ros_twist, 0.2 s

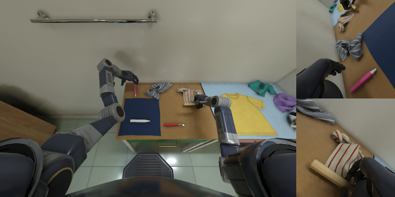R 503 -362 805, 0 0 -100, 100 2 0, 6, tips 18 32 107, 18 60 109, 7 45 63, -10 42 56, -22 42 51. L 648 145 883, 25 4 -97, -14 99 0, 96, tips 15 12 123, 21 -106 124, 4 -106 125, -13 -107 122, -28 -104 102. Base. Head 0 54. Camera 107 -1 1447, 58 0 -82, 0 -100 0

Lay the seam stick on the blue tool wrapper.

right_twist: {linear: {x: 0.001, y: 0.003, z: 0.036}, angular: {x: 0.00, y: 0.00, z: 0.00}}
right_gripper: {position: 0.000}
right_thumb: {thumb_x: 0.000, thumb_y: 0.000, thumb_z: 0.000}
right_index: {index_x: 0.000, index_y: 0.000, index_z: 0.000}
right_middle: {middle_x: 0.000, middle_y: 0.000, middle_z: 0.000}
right_ring: {ring_x: 0.000, ring_y: 0.000, ring_z: 0.000}
right_little: {little_x: 0.000, little_y: 0.000, little_z: 0.000}
left_twist: {linear: {x: 0.000, y: 0.000, z: 0.000}, angular: {x: 0.00, y: 0.00, z: 0.00}}
left_gripper: {position: 0.096}
left_thumb: {thumb_x: 0.000, thumb_y: 0.000, thumb_z: 0.000}
left_index: {index_x: 0.000, index_y: 0.000, index_z: 0.000}
left_middle: {middle_x: 0.000, middle_y: 0.000, middle_z: 0.000}
left_ring: {ring_x: 0.000, ring_y: 0.000, ring_z: 0.000}
left_little: {little_x: 0.000, little_y: 0.000, little_z: 0.000}
cmd_vel: {linear: {x: 0.000, y: 0.000}, angular: {z: 0.00}}
head: {pan: 0.00, tilt: 0.00}
